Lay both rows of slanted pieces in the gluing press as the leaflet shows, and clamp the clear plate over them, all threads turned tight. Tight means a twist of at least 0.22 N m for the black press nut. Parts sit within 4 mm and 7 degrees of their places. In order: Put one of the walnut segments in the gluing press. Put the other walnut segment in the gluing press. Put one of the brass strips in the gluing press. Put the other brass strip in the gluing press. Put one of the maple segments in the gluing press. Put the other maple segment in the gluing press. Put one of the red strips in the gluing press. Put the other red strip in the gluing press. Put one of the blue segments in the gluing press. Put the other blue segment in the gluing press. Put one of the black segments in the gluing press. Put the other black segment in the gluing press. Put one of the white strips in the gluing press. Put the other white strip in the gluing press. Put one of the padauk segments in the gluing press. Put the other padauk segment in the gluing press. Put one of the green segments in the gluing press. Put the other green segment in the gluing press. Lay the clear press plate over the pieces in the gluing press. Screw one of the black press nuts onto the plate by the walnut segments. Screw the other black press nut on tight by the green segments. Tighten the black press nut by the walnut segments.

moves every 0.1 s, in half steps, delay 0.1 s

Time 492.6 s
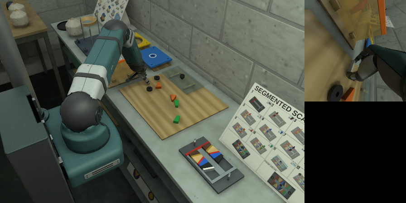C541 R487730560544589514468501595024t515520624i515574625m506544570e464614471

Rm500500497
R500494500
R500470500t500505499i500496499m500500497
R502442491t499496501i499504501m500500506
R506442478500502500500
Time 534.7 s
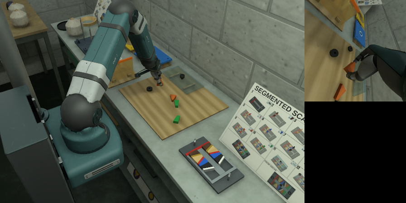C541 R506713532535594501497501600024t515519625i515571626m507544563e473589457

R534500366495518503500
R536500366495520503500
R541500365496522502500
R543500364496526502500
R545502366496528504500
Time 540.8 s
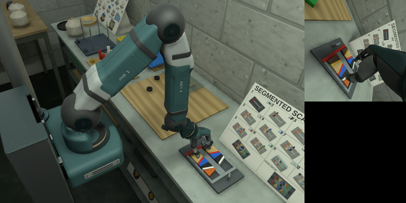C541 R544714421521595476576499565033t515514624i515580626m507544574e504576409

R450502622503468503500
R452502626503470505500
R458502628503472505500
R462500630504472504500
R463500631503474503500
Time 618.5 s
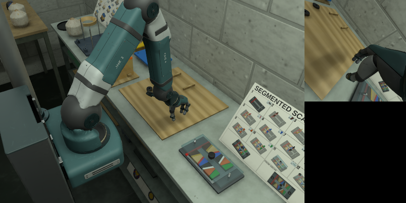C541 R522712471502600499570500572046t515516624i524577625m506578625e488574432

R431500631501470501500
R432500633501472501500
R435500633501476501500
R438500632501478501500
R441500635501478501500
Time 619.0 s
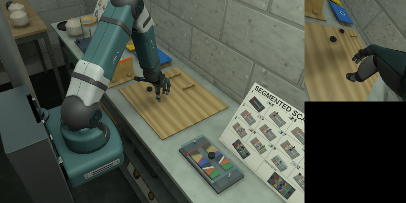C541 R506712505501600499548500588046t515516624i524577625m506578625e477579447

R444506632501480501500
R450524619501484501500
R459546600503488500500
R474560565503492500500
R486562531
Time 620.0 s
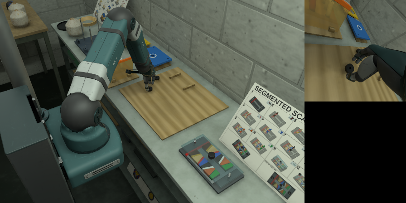C541 R491725541500600500531500595046t515516624i524577625m506578625e470600465

hold
hold
R501508499
R500518497
R501522499
R500522500
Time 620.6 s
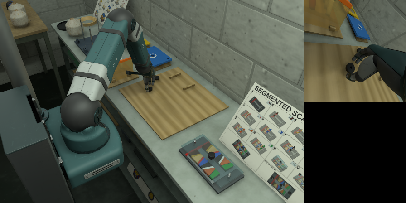C541 R491727540500600500532500595046t515516624i524577625m506578625e470602465

hold
R500504500
hold
hold
Rt500506500i500495500m500495500
Rt500512500i500489500m500489500
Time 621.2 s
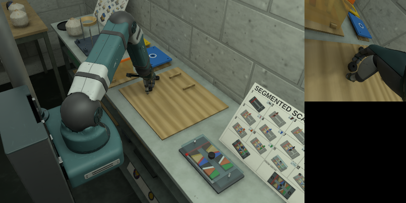C541 R491730541500600500532500595046t515516624i524577625m506578625e470604466

Rt500508500i500493500m500492500
Ri500499500m500499500
Rt500498500i500501500m500496500
Rt500502500i500499500m500499500
Rt500506499i500496500m500496499
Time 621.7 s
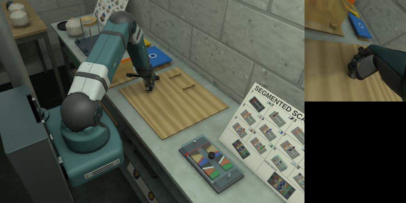C541 R491730541500600500532500595031t515524624i524570625m506569625e470604466

Rt501511498i500494499m500496499
Rt500506498i500496499m500497499
Rt500506499i499495499m500496499
hold
hold
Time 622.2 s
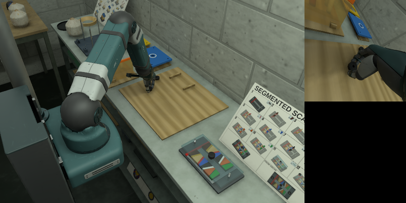C541 R491730541500600500532500595026t515526624i524568625m506567625e470604466

Rt501507498
Rt501508498
R500494500
R500468497
R501440493
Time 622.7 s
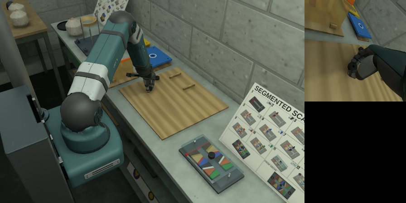C541 R491729540500600500532500595026t515526624i523567625m506567625e470604466

R508420470500504500500
R518416441500508500500t501509498i500495499
R530440409499512501500m500496499
R539472385499516501500
R545492374499518501500t501510498
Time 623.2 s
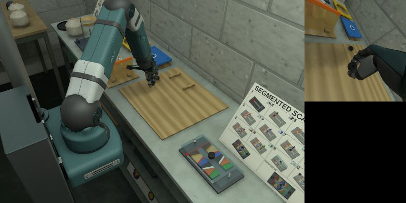C541 R496711525500600501538499592026t515526624i524567625m506567625e470585456

R550500373497520500500
R555502372499522499500
R558502372500524500500
R561502375499528501500
R564502375497530500500
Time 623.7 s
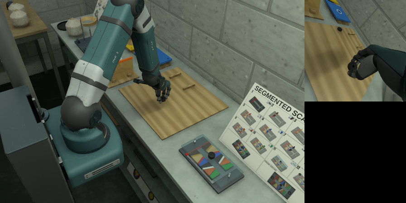C541 R509711492500600501556499583026t515526624i524567625m506567625e478576443

R568502376497530500500
R570500377499532499500
R572502377499534499500
R577502378499536499500
R576504385500536500500
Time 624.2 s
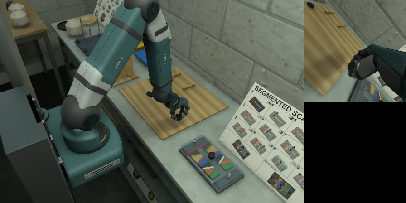C541 R528711458500600501580500560026t515526624i524567625m506567625e492572426

R569510396499532501500t502509498i499494499
R554526422497522500500
R537538447499514499500
R521528470
hold
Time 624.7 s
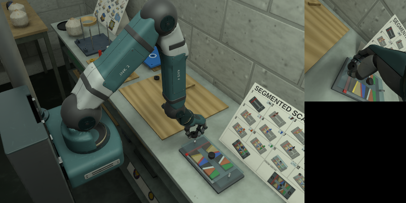C541 R539717441500600500590500544026t516526624i524567626m506566625e502577418

hold
R500500497
R501502499500500500500
hold
hold
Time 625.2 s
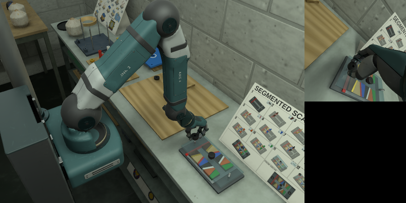C541 R540717440500600500590500544026t516526624i524567626m506566625e503577418

hold
R500502500
R503506500
R503506500
R500504500
R500504500
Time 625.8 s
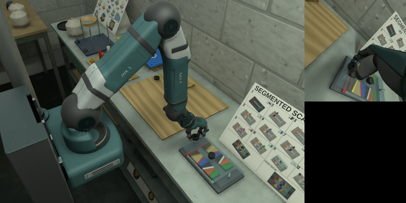C541 R540718440500600500590500544026t516526624i524567626m506566625e503578418

R500506500
R500506500
R500506500
hold
hold
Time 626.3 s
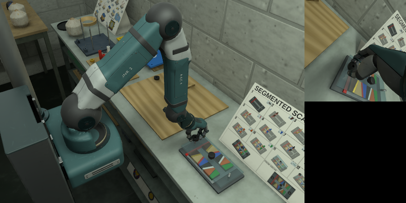C541 R540720440500600500590500544026t516526624i524567626m506566625e504580419

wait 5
R499506499
R499510499
R500510500
R500510500
hold
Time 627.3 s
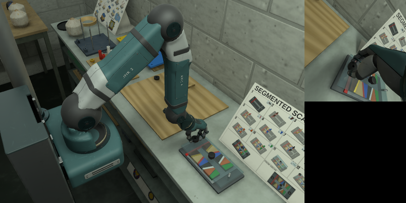C541 R540721440500600500590500544026t516526624i524568626m506567625e505581419

hold
R493500496t501506499i499495499m500497499
R487498494t500502500i500498500m500499500
R484498494t500498500i500501500m500501500
R482498490t500495500i500501499m500502499
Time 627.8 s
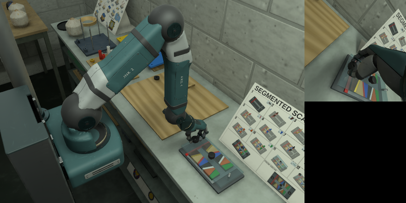C541 R540721440501600500590499543026t516528624i524570626m506568625e505581419

R486500477499504501500t500493500i500502499m500502499
R492502464499508501500t500491501i499504499m500505499
R492502461500510500500t500493500i498500499m500504499
R488500465500508500500i497495499
R482500476i498492499m500501500
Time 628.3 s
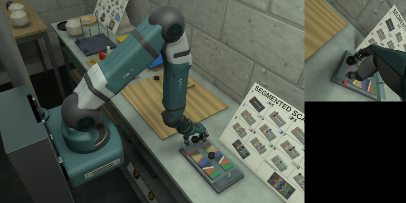C541 R538721434501600500592499539047t516519624i525584626m506577625e506581416

R476500484i499491499
R473500494499498501500i500491499
R472500507500496500500i500492499
R471500520500492500500
R475500534500488500500i501499500
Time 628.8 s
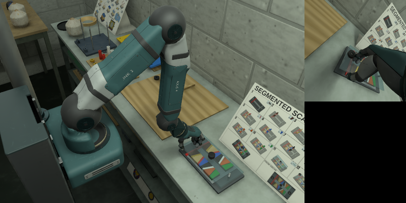C541 R532721431500600500592500538044t516517624i522574624m506578625e506581416

R481502539500486500500i502502501
R488502543500488500500i502504502
R497502543499490501500i501504501m502507502
R505504539499492501500m502511503
R517504529i500502500m502513503
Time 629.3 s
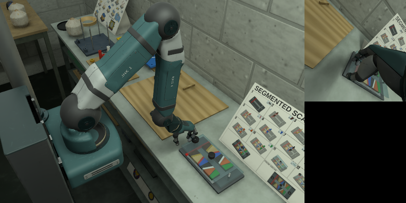C541 R528721439501600500588499547040t516517624i524575625m506569623e503580421

R527504521m501514503
R530504511500502500500m500516503
R531504495500506500500m500515503
R529502480500508500500m499509502
R525500469500510500500m498503501
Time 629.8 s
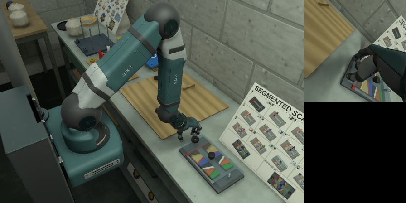C541 R533721443500600500588500548049t516517624i524577625m509584626e504581422

R519500461500512500500m497498500
R512500460500512500500m499492499
R503500460499510501500m500491499
R494500465499508501500i498491500m500493499
R483500474i498490499m500497499
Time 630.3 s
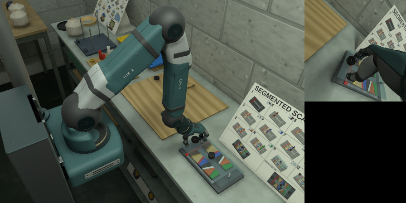C541 R538721434500600500592500539051t516516624i525584626m507581626e506581416

R475500483i498489499
R470502495500498500500i499490499
R472500507500494500500i500493499
R473500521500490500500
R476500532500488500500i501500500
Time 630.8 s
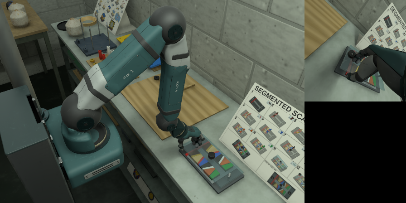C541 R532721431500600500592500539043t516516624i522572625m507577625e506581416

R481502536500488500500i501502501
R488502540500488500500i501504501
R497504543499490501500i501505501m502506502
R505504539500492503500m502510502
R516504530m502513503
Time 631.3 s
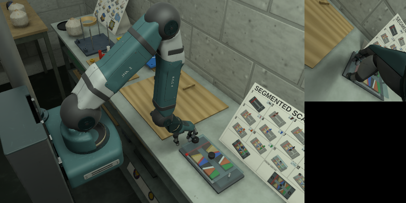C541 R528721439501600500588499547040t516517624i523575625m506569623e504580421

R525506520m501514504
R529504507500502500500m500515504
R529502494500506500500m499511503
R527502479500508500500m498506501
R525500469500510500500m498501500
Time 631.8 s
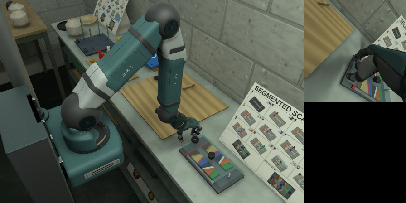C541 R533721443500600500588500548049t516517624i524577626m509584627e504581422

R521500462500512500500m498497499
R513500458499512501500m498494499
R502502459499510501500m499493498
R492502464500508500500i498492499m500494499
R481500473i498490499
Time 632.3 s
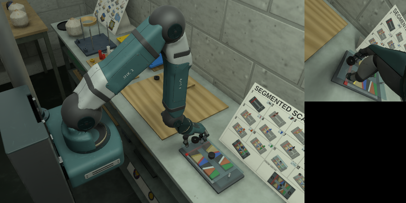C541 R538722434500600500592500540051t516516624i525584626m506581626e507581417

R475500483i499489499
R471500493i499489499
R471500506499496501500
R473502521499490501500
R476502532500488500500i501500500
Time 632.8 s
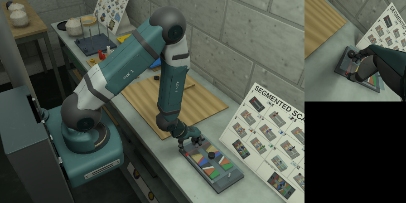C541 R532722431500600500592500539043t516516624i522572624m506578625e507581416

R481500536500488500500i501504501
R488502540500488500500i501506501
R497504543500490500500m502506501
R506504538499492501500m502510502
R517504529m502512503
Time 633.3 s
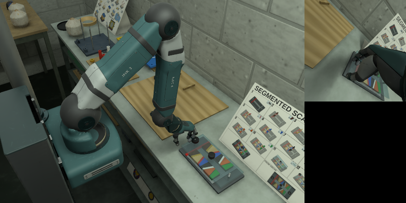C541 R528721439501600500588499547041t516517624i523576625m506569623e504581422

R525504520m501514503
R529504507501504501500m500515503
R531504495501506501500m500514502
R529502480500508500500
R524500470500510500500m498502501
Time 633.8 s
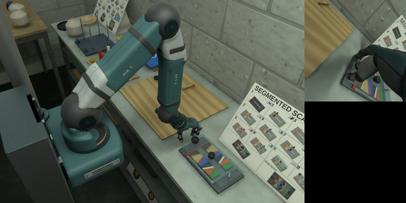C541 R533722443500600500588500548048t516517624i523577625m509583626e504581422

R513500477m498498500
Rm498495500
Rm499493499
Rm500493499
Ri499496500m500492499
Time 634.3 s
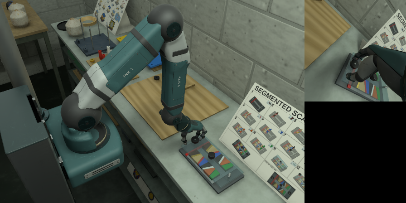C541 R537722439500600500590500544050t516516624i525580626m506584626e505581420

Rm500492499
Ri498495500
Rm500492498
Ri498495499m500491498
Ri498494499
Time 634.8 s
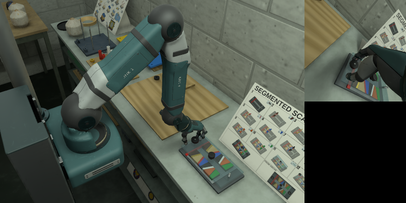C541 R537722439501600500590499544049t516516624i524579626m506581626e505581420

R497500495m500491498
R501500496i499494499m501490497
R507502495500502500500
R514502478500508500500
R515500460500512500500i499495500
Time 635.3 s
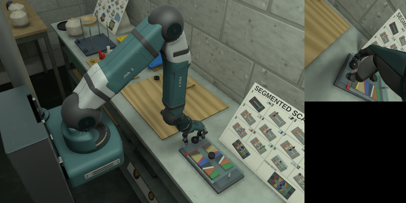C541 R538722439501600500590499544045t516516624i524577625m507577625e506582419

R504498453500512500500m500499500
R490498457500510500500i499495500m499505502
R477500469i500500501m499506502
R468500479i501504500
R477500493i501504500
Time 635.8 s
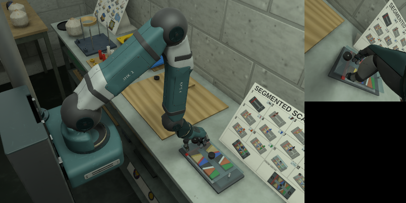C541 R537722430501600500593499536042t516517624i523573625m506575625e508581414

R492500506500498500500m500501500
R488502513499494501500i500502500
R480502517499492501500
R476500524500492500500
R476500532500490500500
